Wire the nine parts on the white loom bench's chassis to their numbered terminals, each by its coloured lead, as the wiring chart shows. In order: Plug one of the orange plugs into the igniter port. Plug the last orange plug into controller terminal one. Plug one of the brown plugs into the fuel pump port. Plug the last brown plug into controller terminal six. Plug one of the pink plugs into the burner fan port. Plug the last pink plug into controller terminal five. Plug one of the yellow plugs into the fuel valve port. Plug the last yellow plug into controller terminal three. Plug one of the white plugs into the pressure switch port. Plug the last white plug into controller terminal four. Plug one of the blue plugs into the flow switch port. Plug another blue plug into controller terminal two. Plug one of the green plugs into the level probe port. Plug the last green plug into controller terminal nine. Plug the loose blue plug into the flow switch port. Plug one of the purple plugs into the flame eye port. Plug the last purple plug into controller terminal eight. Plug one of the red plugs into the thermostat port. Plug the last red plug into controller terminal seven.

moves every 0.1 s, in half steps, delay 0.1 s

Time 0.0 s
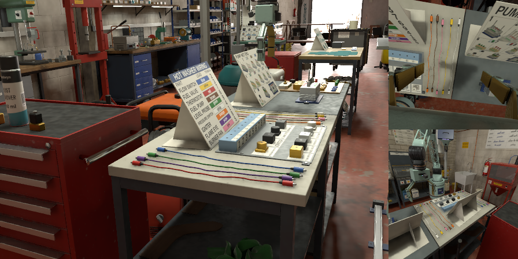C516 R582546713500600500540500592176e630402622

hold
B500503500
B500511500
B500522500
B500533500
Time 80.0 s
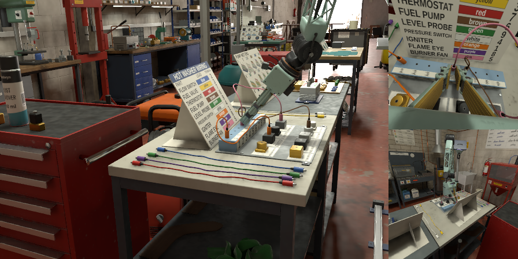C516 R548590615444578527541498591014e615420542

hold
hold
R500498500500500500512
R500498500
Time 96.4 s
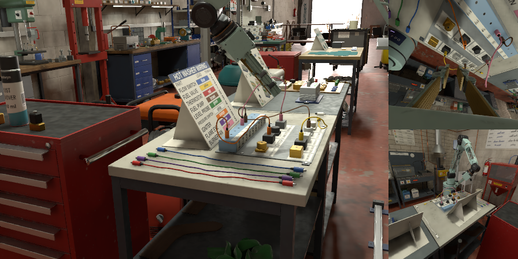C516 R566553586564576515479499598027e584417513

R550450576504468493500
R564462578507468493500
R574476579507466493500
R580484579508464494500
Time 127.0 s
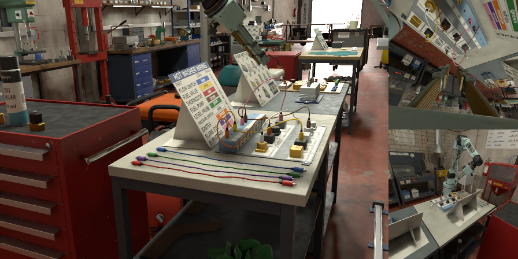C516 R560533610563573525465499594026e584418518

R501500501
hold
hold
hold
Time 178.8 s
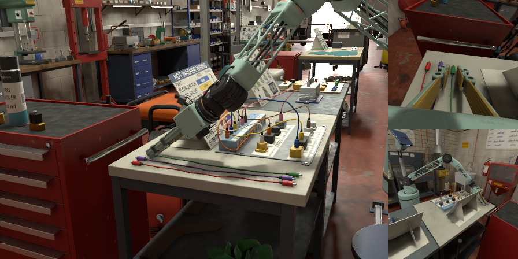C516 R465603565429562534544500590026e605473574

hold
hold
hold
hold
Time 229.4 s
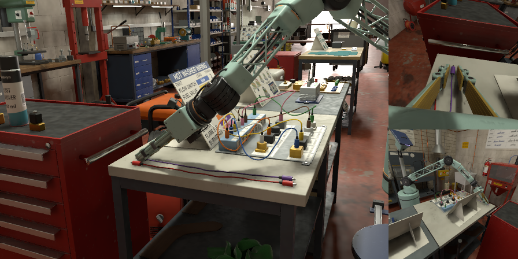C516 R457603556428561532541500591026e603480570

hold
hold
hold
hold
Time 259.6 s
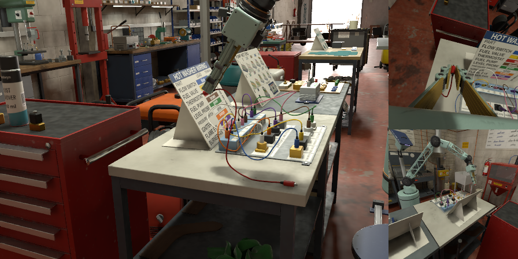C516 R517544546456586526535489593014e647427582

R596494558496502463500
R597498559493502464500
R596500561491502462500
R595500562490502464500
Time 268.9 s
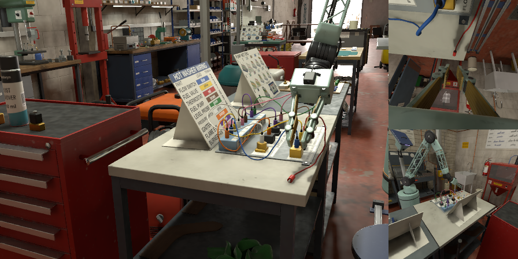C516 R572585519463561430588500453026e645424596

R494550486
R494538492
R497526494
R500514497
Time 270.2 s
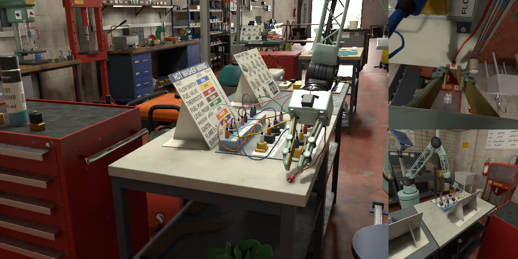C516 R569600513461562431587500450026e634435587

R495522490
R498514496
R500508497
R500502500
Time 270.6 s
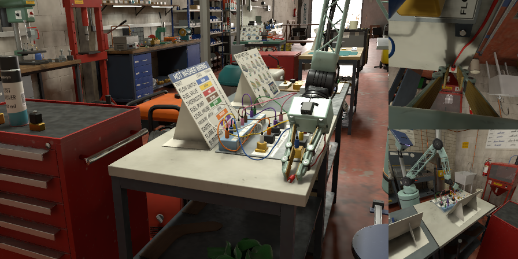C516 R569603512460561432586500449026e632438585

hold
hold
R499502499500500500490
R499502499500500500490
R500504500500500500490
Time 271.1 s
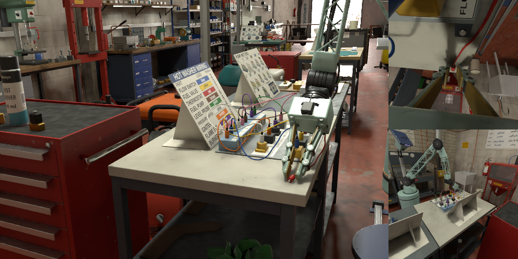C516 R568603512460561432586500449016e632438584

R500502500500500500492
R500502500500500500493
R500502500501500499493
R500502500501500499493
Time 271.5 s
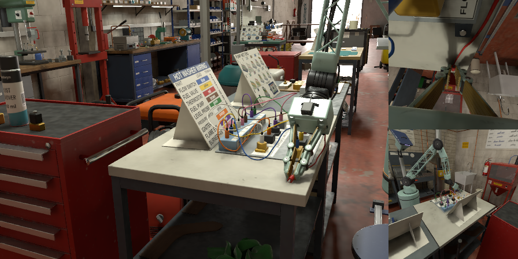C516 R568603512460561432586500449014e632438584

hold
hold
R515484495
R531464487
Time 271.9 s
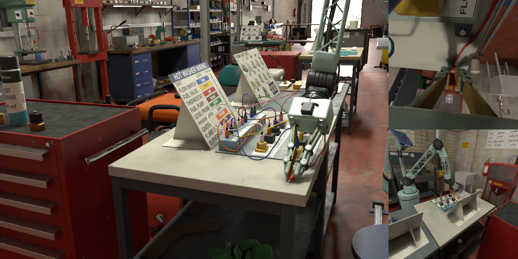C516 R569602511460561432586499449013e633437584

R546440482500498503500
R549428479499492504500
R547420484497486503500
R541416488497482503500
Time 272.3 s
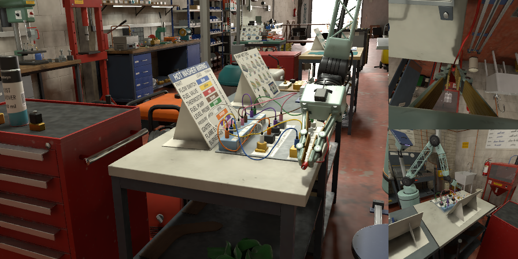C516 R578590508460560431587502452014e643429585

R535410494496474504500
R528404502499470504500
R519404506503466506500
R512406511507464510500
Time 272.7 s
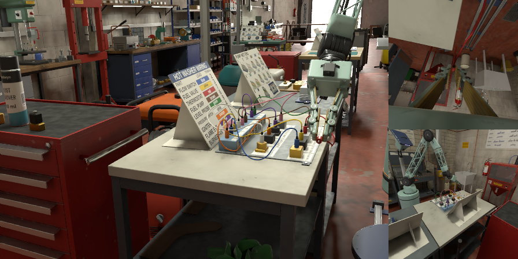C516 R585571508470559425594505467014e657417594

R505410521512464514500
R500414533516468515500
R492426550522472515500
R487438564526476516500
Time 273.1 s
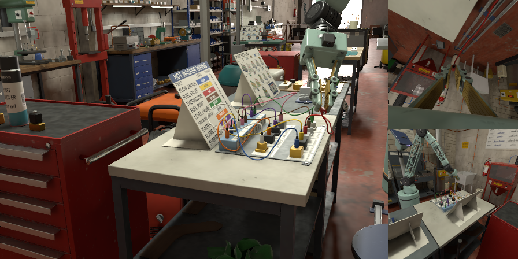C516 R586551514483566427598519494014e673407608

R485452576530480517500
R482464579533484517500
R480474582533486517500
R480482582536488517500
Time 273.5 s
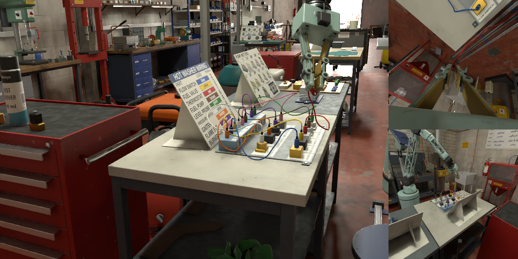C516 R583542530483577439595530512014e683402615

R480488582537490515500
R480492582539490517500
R477494582539490517500
R478496580539492517500
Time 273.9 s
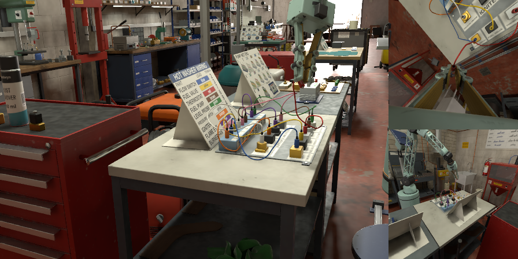C516 R580540545478586455590536526013e688400617

R478498583540494518500
R478500583540494518500
R478502583540492518500
R478504583539492520500
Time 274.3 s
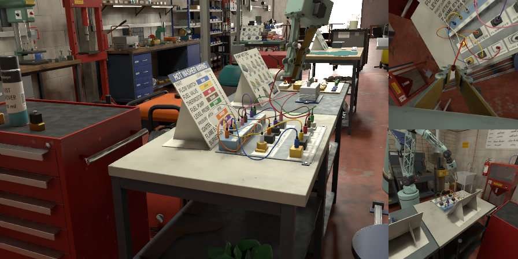C516 R575539564469592478582538543013e695398619

R478504583539492520500
R478504586539492520500
R475506586539492517500
R476508589539490517500
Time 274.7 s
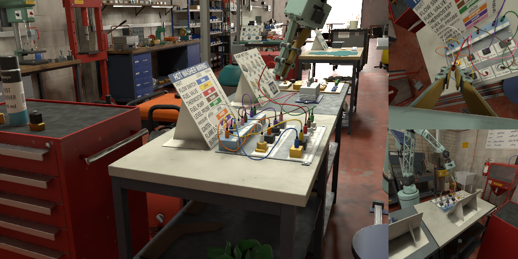C516 R571540579459591495574536557013e697398620

R474510590538490518500
R476512592535488518500
R477514590533488517500
R478518589533488514500
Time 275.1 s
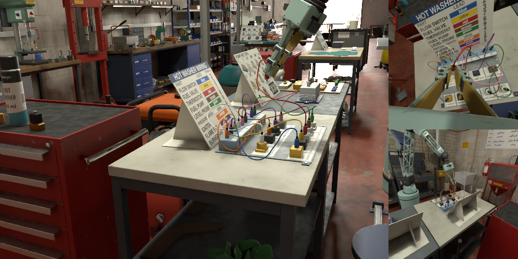C516 R566543599447584513563528572013e697398621

R478522586530488511500
R477526585529488510500
R477530585526486507500
R480540582524486506500
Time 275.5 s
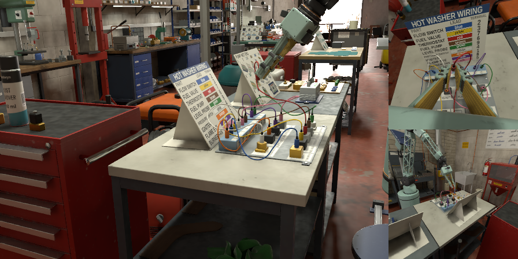C516 R561548617440577522553517583013e691399622

R481548577521486503500
R482556567517488499500
R486562557513490495500
R489564542510492495500
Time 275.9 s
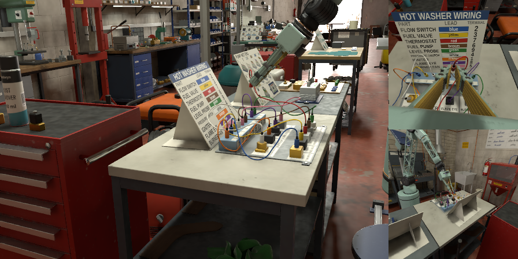C516 R558558630438575524545508589013e684401624

R493564529508494494500
R496562516505496491500
R498562509504498490500
R500558503502498491500
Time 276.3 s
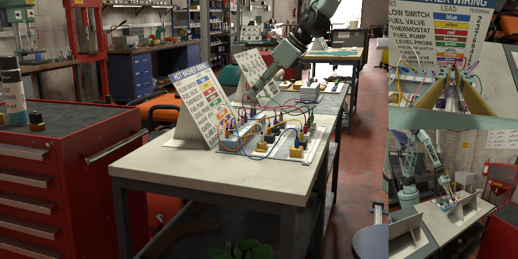C516 R557571635441577525541502591013e671406624

R501554501
R500548500500500497500
R500538500
R500524500
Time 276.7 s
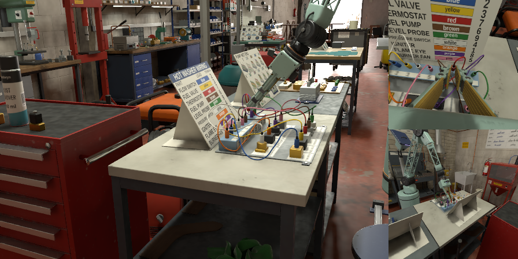C516 R557583635444579525541500591013e658412622

R500510500
hold
R501502501
hold
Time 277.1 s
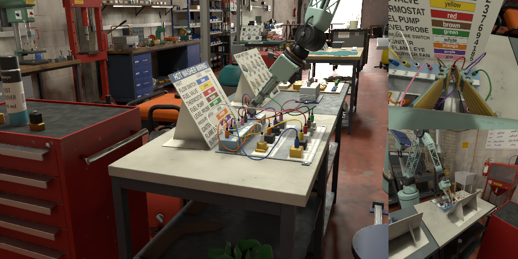C516 R557584635444579525541500591013e657412622

R500500500
hold
hold
R500502500
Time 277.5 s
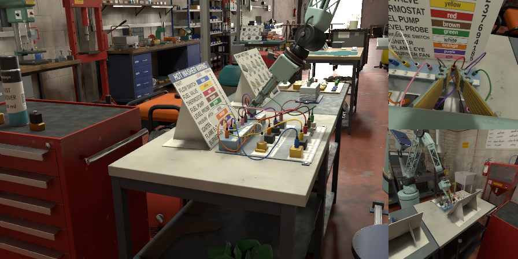C516 R557584635444579525541500591013e657412622

R499508499
R499514499500500497500
R499514499
R500512500
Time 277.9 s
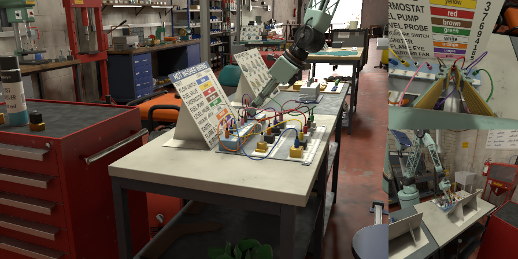C516 R557586635444579525541500591013e655413622

R500512500
R500514500
R500514500
R500516500
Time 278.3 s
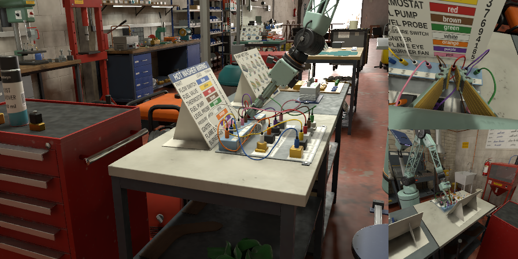C516 R557589635444579525541500591013e653415621

R500520500
R500522500
R501520499
R500514500
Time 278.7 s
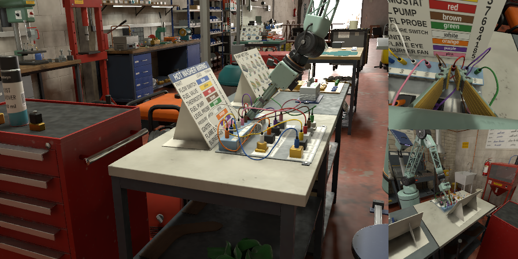C516 R557591635443578526541499591014e651416621

hold
hold
R500506500
R500500500
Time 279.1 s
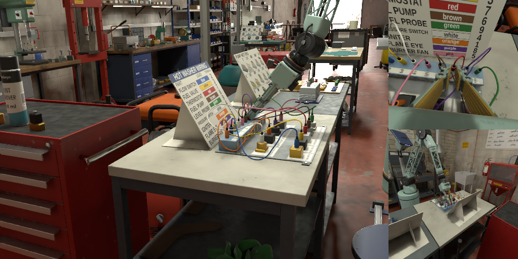C516 R557591635444579526541499591013e651416621

R500498500
hold
hold
R500500500500500500512
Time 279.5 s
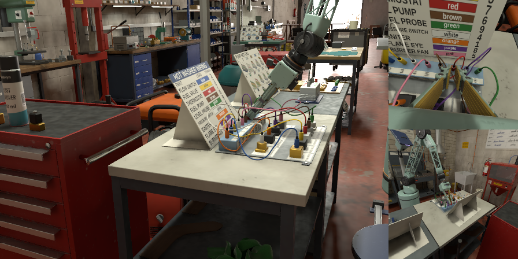C516 R557591635444579525541500591013e651416621

hold
hold
R503498500
R514482494
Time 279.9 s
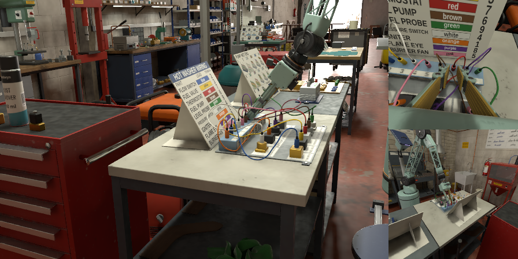C516 R557590635444579525541500591026e651415621

R525462488
R539442481
R544434481
R550428478
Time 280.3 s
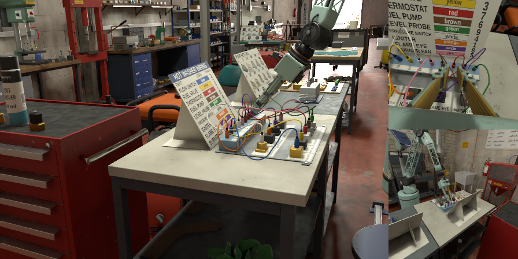C516 R564580632444579525540500591026e665408621

R550430478500502497500
R546436480498506496500
R542440481498508496540
R539446478497512494540
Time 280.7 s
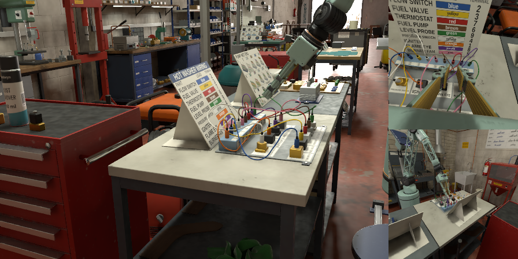C516 R573567628445580526543500590026e681402622

R540450474495514493540
R542454466495516490540
R547458451495518490540
R551464438495520490540
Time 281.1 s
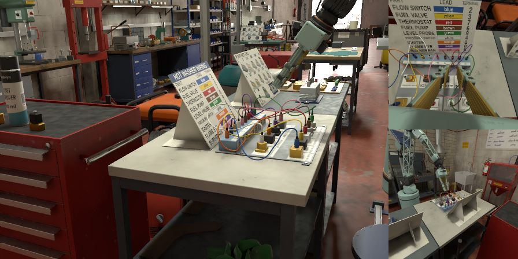C516 R583555620452583529553501585026e698397622

R548474430495520490540
R545484424494520489540
R543494420494520489540
R538498423494518489540
